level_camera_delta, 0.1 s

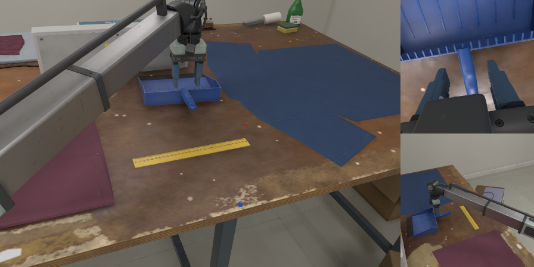R -14 435 889, 0 100 0, 96 0 26, 56. Camera 522, 4 57 82, 100 -6 0

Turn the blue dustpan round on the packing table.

R499506500500500500500
